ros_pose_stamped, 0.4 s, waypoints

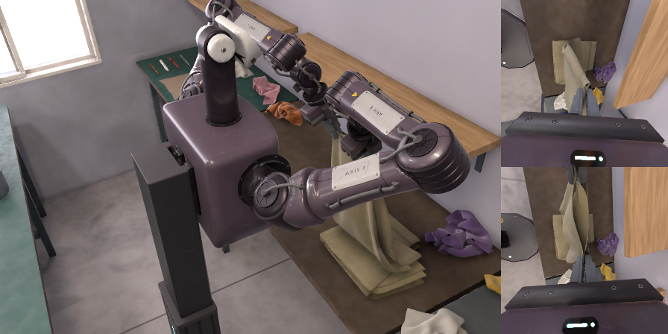R 409 -80 445, 38 19 -91, 92 -1 38, 4. L 411 65 444, 37 -19 -91, 92 -1 38, 6. Base. Camera -275 -853 1176, 33 73 -59, 89 -46 -7
right_pose: {position: {x: 0.4091, y: -0.0802, z: 0.4451}, orientation: {x: 0.679, y: 0.701, z: 0.206, w: 0.070}}
right_gripper: {position: 0.0037}
left_pose: {position: {x: 0.4110, y: 0.0647, z: 0.4439}, orientation: {x: 0.706, y: 0.675, z: 0.071, w: 0.201}}
left_gripper: {position: 0.0062}
base: {forward: 0.0000, left: 0.0000, turn_left: 0.000}

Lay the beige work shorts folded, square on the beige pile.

right_pose: {position: {x: 0.4319, y: -0.0805, z: 0.4977}, orientation: {x: 0.662, y: 0.695, z: 0.252, w: 0.121}}
right_gripper: {position: 0.0000}
left_pose: {position: {x: 0.4336, y: 0.0645, z: 0.4972}, orientation: {x: 0.697, y: 0.662, z: 0.120, w: 0.249}}
left_gripper: {position: 0.0074}
base: {forward: 0.0000, left: 0.0001, turn_left: 0.000}
